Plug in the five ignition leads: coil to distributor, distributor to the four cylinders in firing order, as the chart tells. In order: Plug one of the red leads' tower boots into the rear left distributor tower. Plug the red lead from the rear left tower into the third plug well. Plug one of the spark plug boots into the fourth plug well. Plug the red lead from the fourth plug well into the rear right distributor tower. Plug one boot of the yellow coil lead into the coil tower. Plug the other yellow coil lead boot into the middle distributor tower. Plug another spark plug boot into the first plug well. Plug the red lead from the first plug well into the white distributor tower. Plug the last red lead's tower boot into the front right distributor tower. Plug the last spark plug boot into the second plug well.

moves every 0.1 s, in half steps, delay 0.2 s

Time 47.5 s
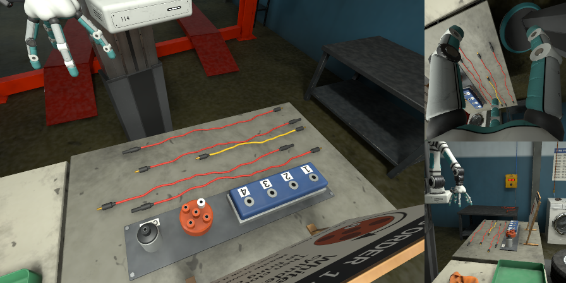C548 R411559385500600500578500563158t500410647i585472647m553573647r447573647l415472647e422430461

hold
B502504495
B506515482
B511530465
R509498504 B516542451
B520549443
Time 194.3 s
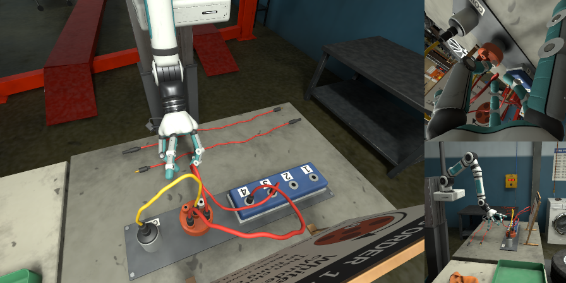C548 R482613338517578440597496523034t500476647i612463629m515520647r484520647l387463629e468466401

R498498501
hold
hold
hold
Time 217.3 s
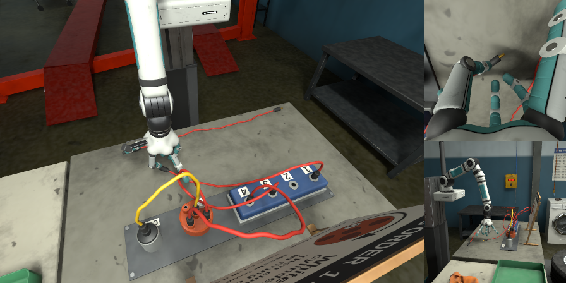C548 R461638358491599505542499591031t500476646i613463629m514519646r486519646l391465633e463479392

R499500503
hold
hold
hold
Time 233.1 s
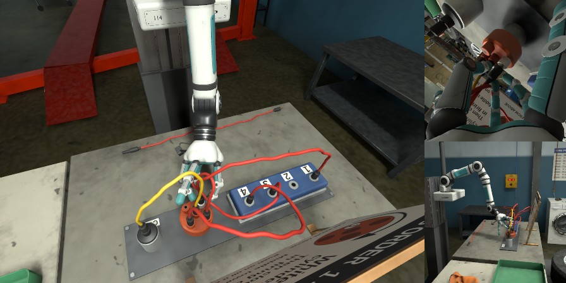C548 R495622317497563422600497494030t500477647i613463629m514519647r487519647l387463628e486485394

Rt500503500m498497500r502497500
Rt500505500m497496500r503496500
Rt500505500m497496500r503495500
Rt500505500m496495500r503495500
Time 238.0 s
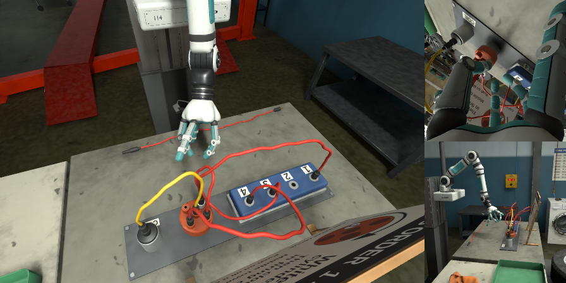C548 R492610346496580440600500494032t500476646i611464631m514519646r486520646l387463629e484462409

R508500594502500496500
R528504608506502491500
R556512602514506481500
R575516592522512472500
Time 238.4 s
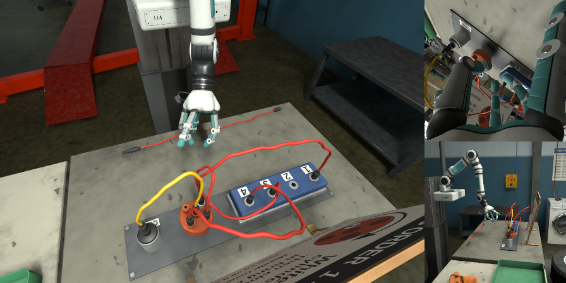C548 R493610359497581441600499494032t500476646i611464631m514519646r486520646l387463629e487460412

R584520587526518467500
R588520582531524466500
R587518580533528470500
R584518577533532474500
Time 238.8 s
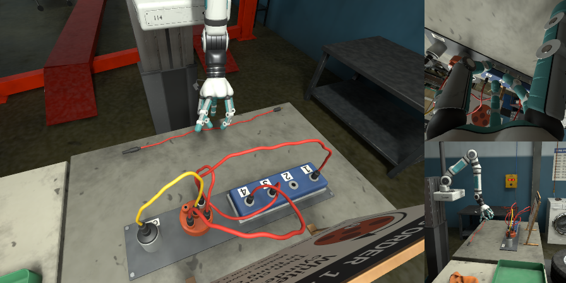C548 R508614380508588452597482484032t500476646i612464630m514519646r486520646l387463629e496458420

R583518575532534480500
R578516571531534485500
R572514565529532489500
R569514560526530493500
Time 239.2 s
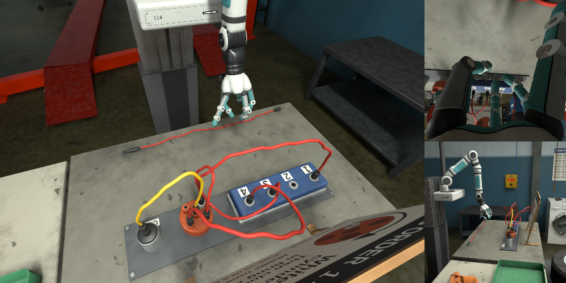C548 R529619400516595473584472453032t500476646i612464630m514519646r486520646l387463629e508460429

R569514560525530494500
R571514564524532497500
R575514566523532499500
R580514570520530502500
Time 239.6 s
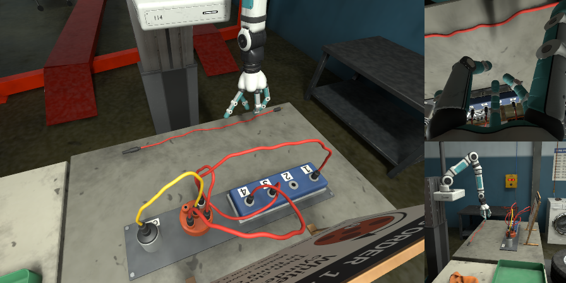C548 R544623414516598487568480430032t500476646i612464630m514519646r486519646l387463629e516463436

R586512571518528503500
R586514571517526504500
R581518572514522503500
R572524565511518502500
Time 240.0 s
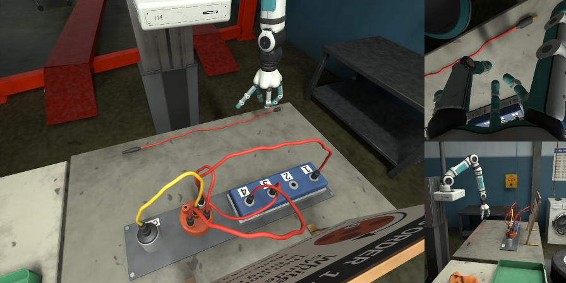C548 R559627428512599497553491416032t500476646i612464630m514519646r486519646l387463629e523467442

R558534551508512502500
R538540533506508501500
R517538515
R505526504
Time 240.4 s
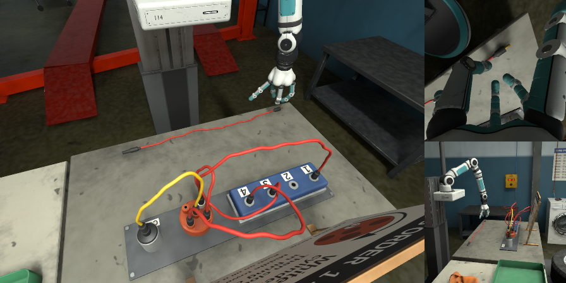C548 R576634443509600503540500408032t500476646i612464630m514519646r486519646l387463629e533478451

R500512500
hold
hold
hold
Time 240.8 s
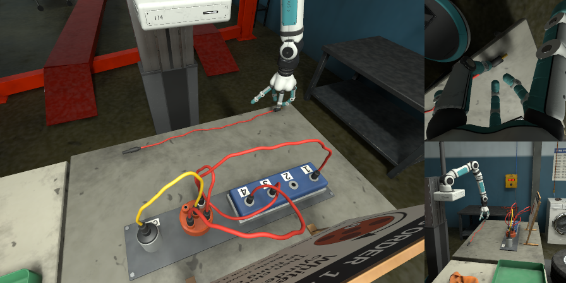C548 R577639444509600504539500408032t500476646i612464630m514519646r486519646l387463629e535482451

hold
R505514504
R512532507
R509538506
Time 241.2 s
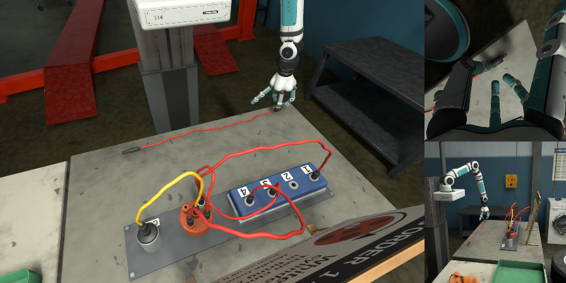C548 R578640444509599504539500408032t500476646i612464630m514519646r486519646l387463629e536483451

R502532503
R497524502
R496520500
R497512499
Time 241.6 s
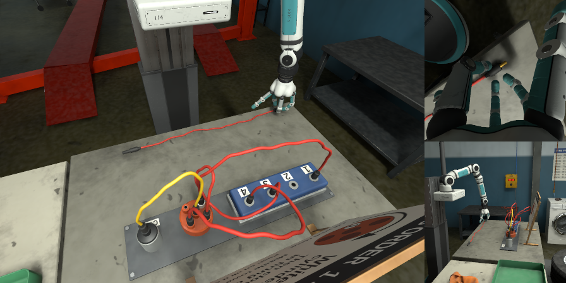C548 R579647445509600504539500408032t500476646i612464630m514519646r486519646l387463629e538489451

R497506499
R498502501
hold
R497500502
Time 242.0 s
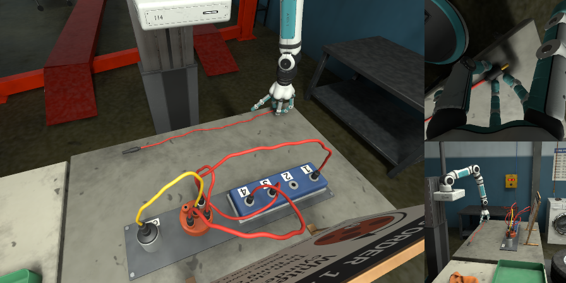C548 R579650445509599504539500408032t500476646i612464630m514519646r486519646l387463629e539492451

Rr500500501
Rt500501500i501499499
Rt500505500m498497501r502497501
R497500502502498499500
Rt500505500i501500499m497496500r503497500
R497500502500500500500t500505500m496495499r503496500
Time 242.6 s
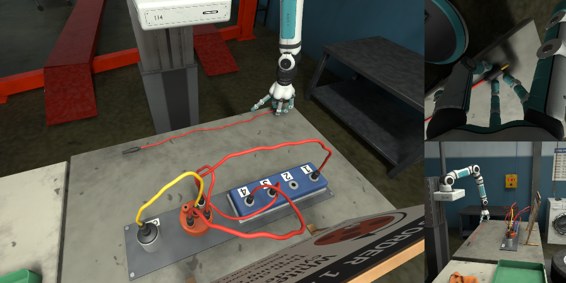C548 R579650445509599504539500408029t500478647i612463630m514519646r487518646l387463629e539492451

Rt500505500m496495499
Rt500499500m497496500r502497501
Rt500505497m498497498r502497498
Rt500515491i499500501m493490493r507490493l504502504
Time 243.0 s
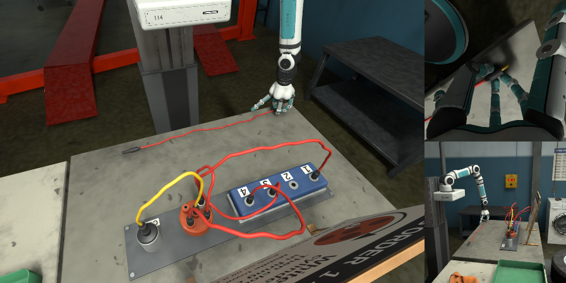C548 R579650445509599504540500408019t500483647i611464631m510514647r490514646l387463629e539492451

Rt500524484i496501503m489484487r511484487l506502505
Rt500525483i494502505m488483486r512483486l506502505
Ri494502505m489483487r511483487l506502505
Rt500520486i494502505l506502505
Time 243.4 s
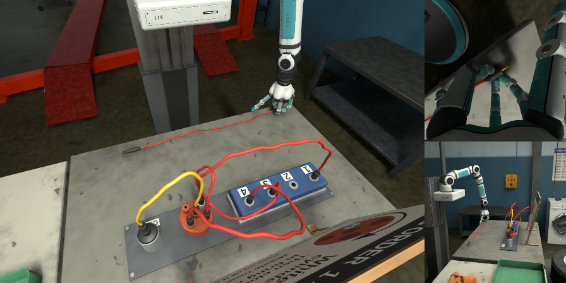C548 R579650445509599504540500408013t500486645i609464633m508512645r492512645l390464632e539492451

Rt500519487i494502505l506502505
Rl506502504
Rl506502504
hold
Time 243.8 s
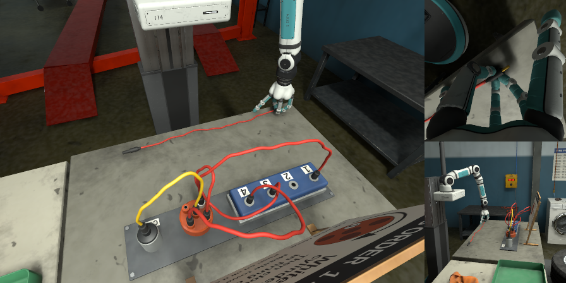C548 R579650445509599504540500408010t500488644i601467639m508511644r493511644l398467638e539492451

R498486501l506502504
R498464501
R504440491498498497500
R514420477495492492500
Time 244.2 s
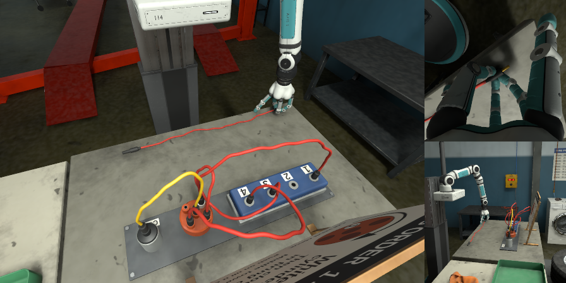C548 R579649445509599504540500408010t500488644i600467640m508511644r493511644l402468641e539491451

R525414461491488487500
R535418447488484481500
R539424439484480479500
R543428437482478479500
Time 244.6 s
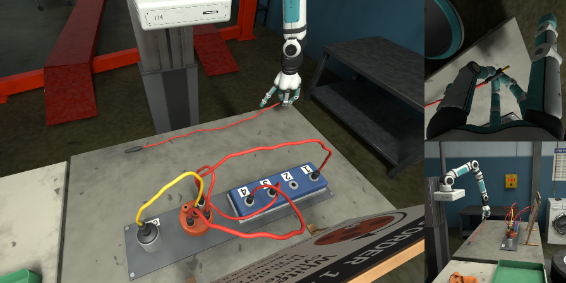C548 R583634440515599501544494411010t500488644i600467640m508511644r493511644l405469643e533478450

R541430438479478482500
R539434439478478483500
R535436440477476482500
R528438440476476485500
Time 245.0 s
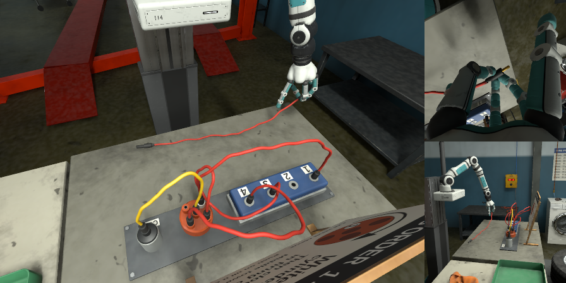C548 R593618426530595492556476421010t500488644i600467640m508511644r493511644l405469643e526469447

R515448450479480490500
R499466465486486493500
R488480474489492498500
R488480477490494499500
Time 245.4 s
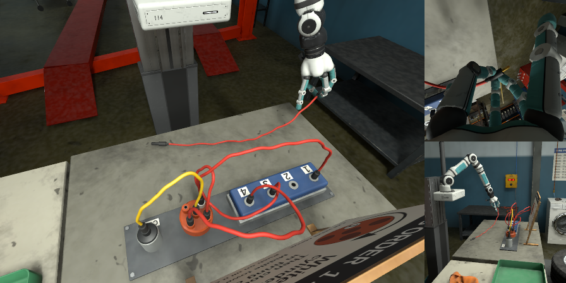C548 R601605414542589483564457437010t500488644i600467640m507511644r492511644l405469643e521464445

R489480479490496499500
R487482480490496499500
R487482480490496499500
R470478472487490501500
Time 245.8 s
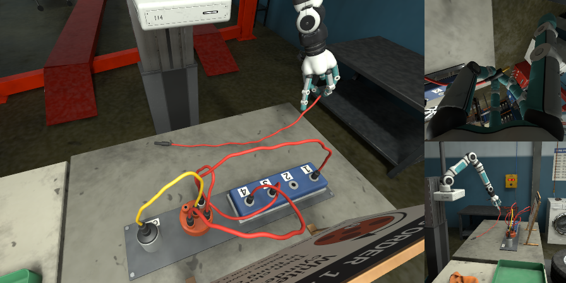C548 R599601409545587480567452444010t500488644i600467640m507511644r492511644l405469643e519461444

R439472461477484505500
R417470456471480507500t500518488r512484487
R408472457472478508500
R405476459471476511500
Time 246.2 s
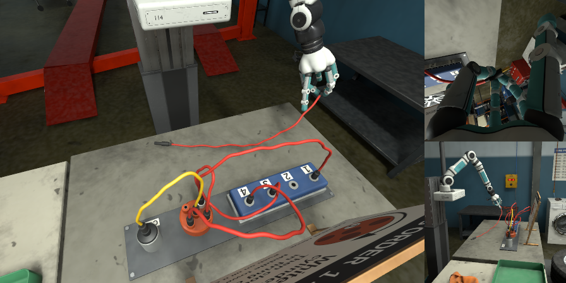C548 R593596402546585474572447455010t500488644i600467640m507512644r492511644l405469643e514457443

R402476458469476515500
R398474456468476516500
R392472453466476514500
R388472451466476514500
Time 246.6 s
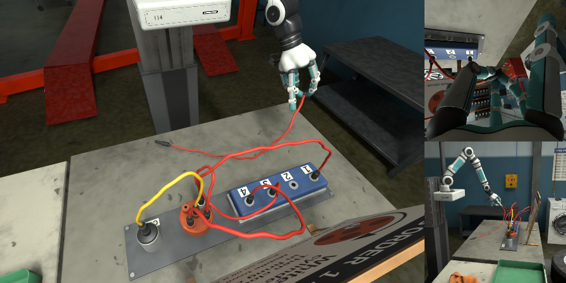C548 R573590392545581463582446481009t500488644i600467640m507511644r492511644l405469643e503449441

R385470450466478514500
R387470449468480513500
R388472451470482512500
R388472451471484511500
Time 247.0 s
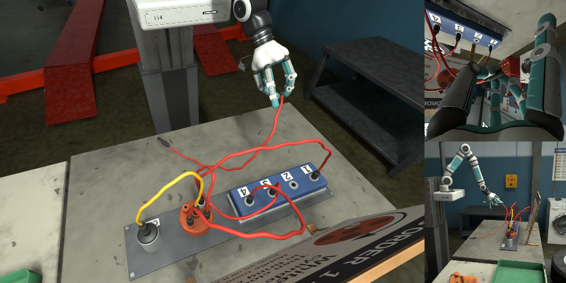C548 R546583379545574451588455513009t500488644i600467640m507511644r493511644l405469643e487442438

R387474449472488508500
R387482446475490506500m491483488
R389494441478492507500
R392510438481492507500
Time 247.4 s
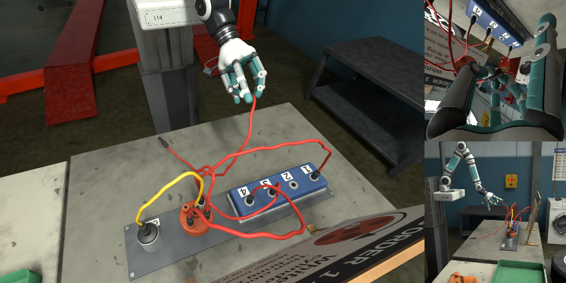C548 R525578369546568443589465530009t500488644i600467640m507511644r493511644l405469643e478440436

R397524435483492506500
R400536433484492505500
R402544432484492505500
R404548431483492504500
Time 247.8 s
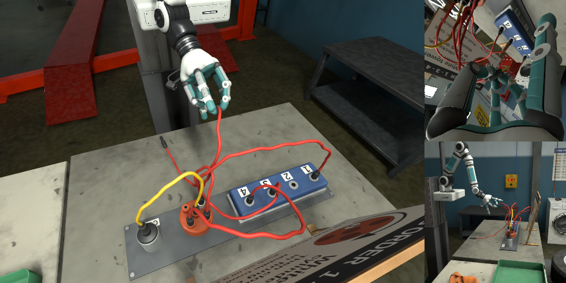C548 R502580355548561437587475542009t500488644i600467640m507511644r493510644l405469643e466444424

R408548430482492502500
R418554427481488503500
R435562420479484504500
R467568414478480502500
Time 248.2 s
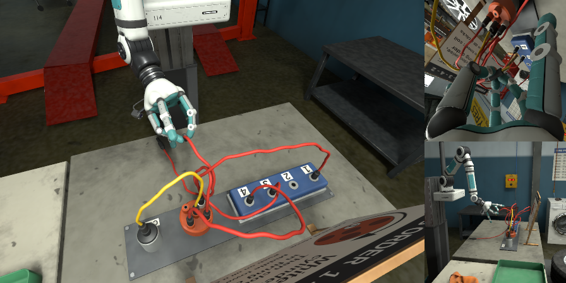C548 R482590339551554433585482550009t500488644i600467640m507511644r494511644l405469643e452458407

R504572414476474503500t499519488m490484488r508483488
R532568427479476504500
R548558448485482502500
R549544469491490501500
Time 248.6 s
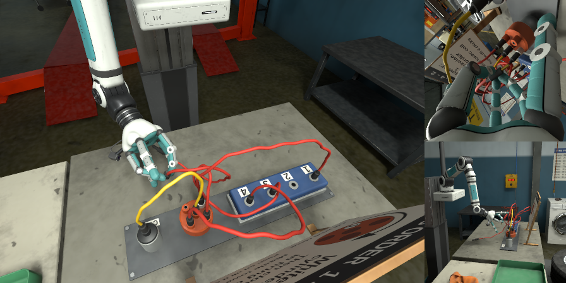C548 R474605320561544434575494566009t500488645i600467640m508510644r495511644l405469643e442480393

R542532485
R530518495t500520486r507483488
hold
hold
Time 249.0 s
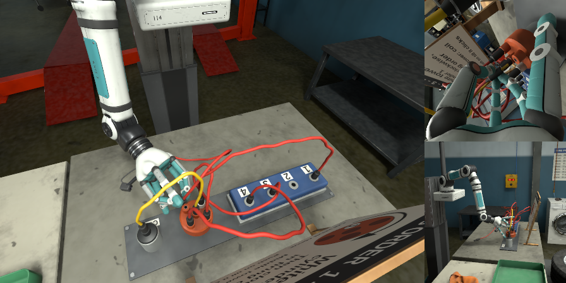C548 R484616312567540437569500573009t500487645i600467640m508509644r495511644l405469643e446495386

Rt500522485r506483489
hold
hold
hold
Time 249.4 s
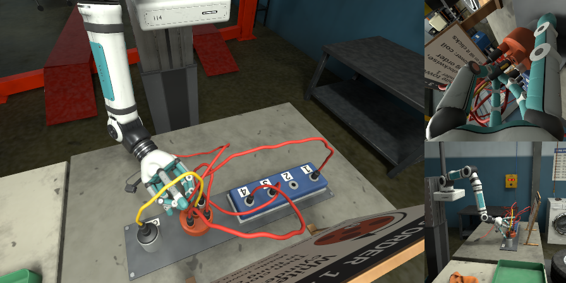C548 R485617312566540437569500572010t500485646i600467640m508510644r495511644l405469643e447496386

Rt500524484m491484489r505482489
hold
hold
Rt500525482m492484488r504481488
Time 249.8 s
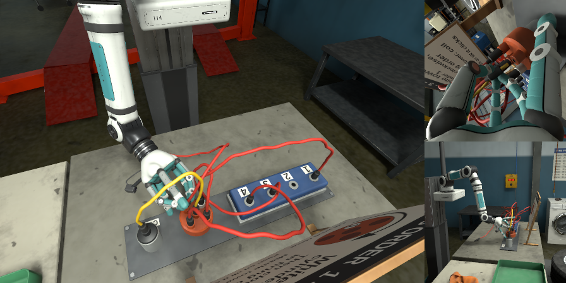C548 R486617312566540437569500572012t500484647i600467640m508511645r494511644l405469643e448496386

hold
hold
Rt500526482m488484487r509484488
hold
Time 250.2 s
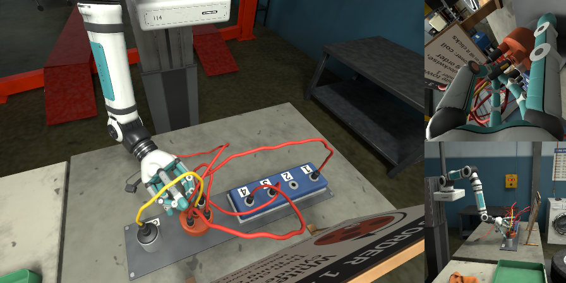C548 R486617312566540437569500572012t500484646i600467640m508511645r494511644l405469643e448496386

hold
hold
hold
hold
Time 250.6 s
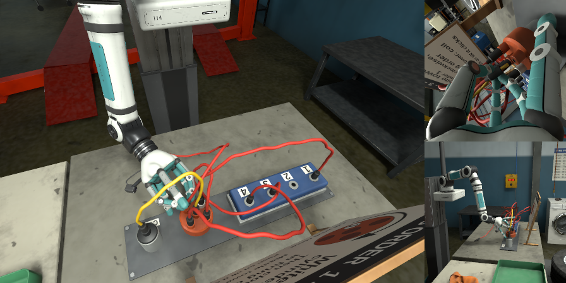C548 R486617312566540437569500572012t500484646i600467640m508511645r495511644l405469643e448496386

hold
hold
hold
hold
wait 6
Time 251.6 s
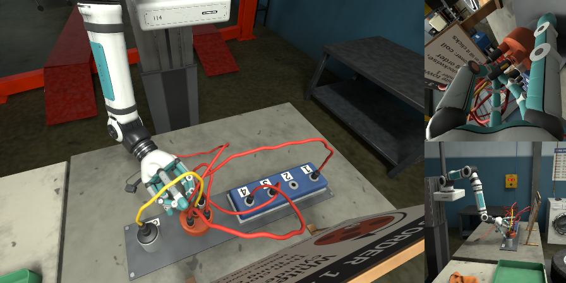C548 R486617312566540437569500572012t500484646i600467640m508511645r495511644l405469643e448496386

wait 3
R499508506504500500500
R498518508507502500500
hold
R499504503
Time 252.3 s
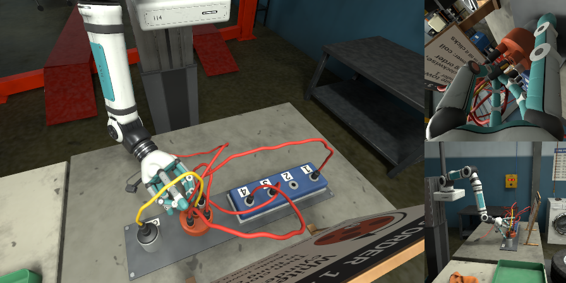C548 R485619312566542438569498572012t500484646i600467640m508511645r495511644l405469643e447497386

hold
R499498503
hold
hold
hold
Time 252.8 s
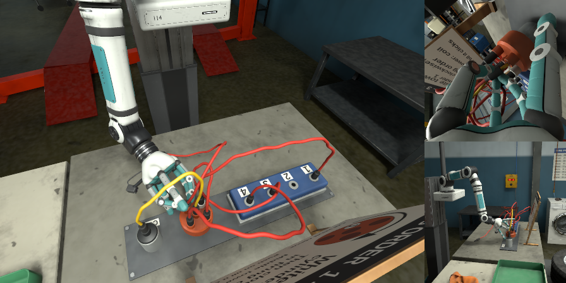C548 R485619312566542438570497572012t500484646i600467640m508511645r495511644l405469643e448497386

hold
hold
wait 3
R500498500501500502500t500524484m490486489r508485490
R502500499502500503500t500520487m492488491r506488492
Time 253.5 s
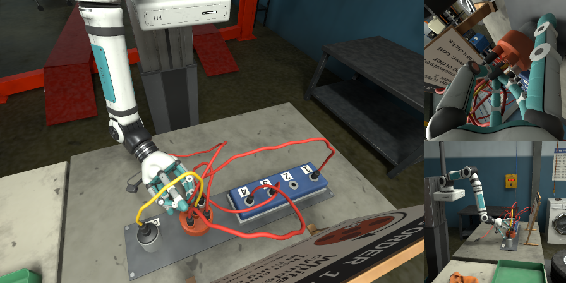C548 R485619312566542438570497572012t500484646i600467640m508511645r495511644l405469643e447497386

R503502498502500503500t500518489m493490493r504490494
R503504498t500516491m494491494r503491495
R503504501t500515492m494492495
R499504503t500514492m495492495r503492495
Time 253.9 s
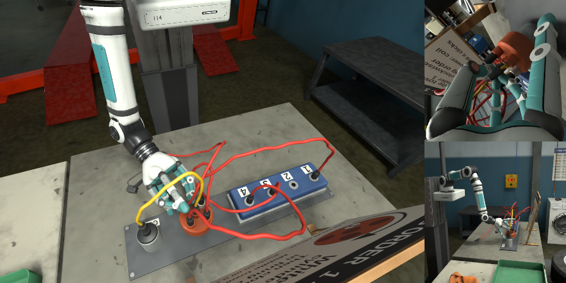C548 R486620312565544438570498572013t500484646i600467640m508512645r495512644l405469643e448497386

R495504508494500494500t500513493m496493496r503493496
R492504510491500489500r502493496
R492506510490500488500t500512493r502493497
R490506511488500489500
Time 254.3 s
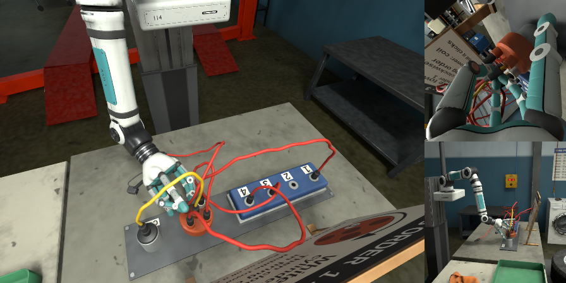C548 R485621312566541437570498572014t500484647i600467640m507512645r494512645l405469643e448498385

R491506513488500489500
R493508512490500488500t500512494
hold
R497502507498500497500
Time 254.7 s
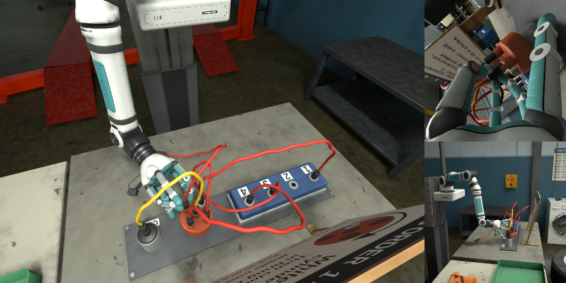C548 R484621313569529434569498572014t500484647i600467640m507512645r493512645l405469643e445505384

hold
hold
Rm497494497
hold
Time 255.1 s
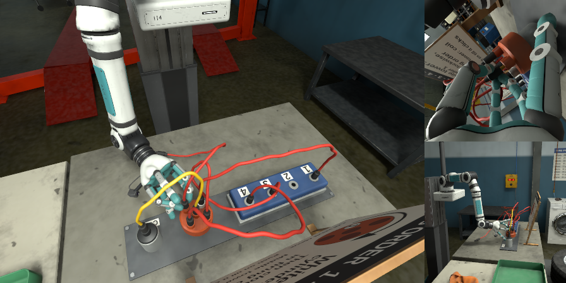C548 R484621314570526433569498572014t500484647i600467640m507512645r493512645l405469643e444508384

hold
hold
R500508504498500501500t500514492i501500500m495491494r504491495l499500499
R502514506496500500500t500522486i501500499m491486489r508486490
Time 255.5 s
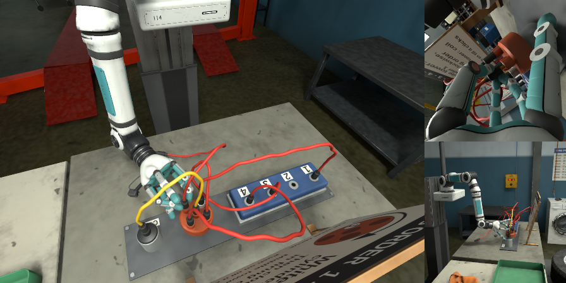C548 R483621314570526433569498572014t500484647i600467640m507512646r493512645l405469643e444508384

R499516506t500526482m489483486r510483487l500500499
R496518505m490483487l502501501
R499522506i502499499m491483488r511483488l504501502
R502526506l505501502
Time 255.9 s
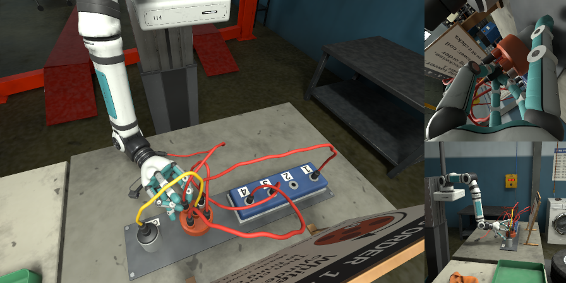C548 R483623314570523433569500572012t500484646i597468642m505512644r493512644l406469643e444510384

R502524506504500502500
R502522506
hold
hold
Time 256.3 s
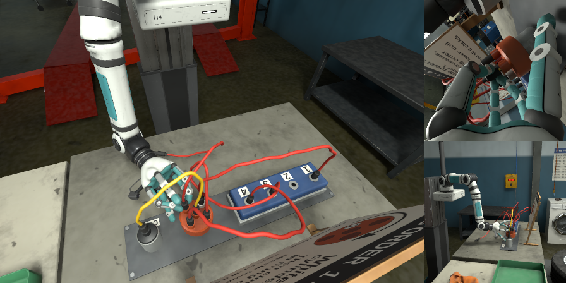C548 R483624314570522432569501572012t500485646i599467640m502511644r490511645l411471645e443512384

R502526506t500527480m493482487r515482485
R502530506t500528480
hold
hold
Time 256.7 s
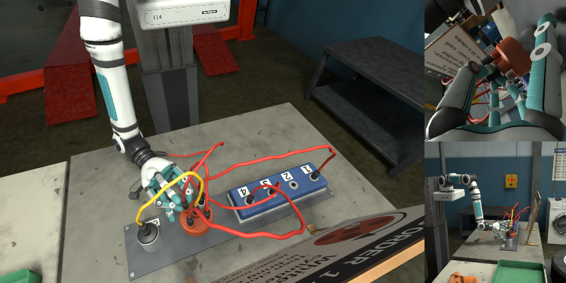C548 R483624314570522432569501572012t500485646i600467640m501512643r489511645l411471645e443513384

hold
R500510504t500514491m497490494r509490493
R500498504t500499500m501500500r501500500
R499498503r499500500
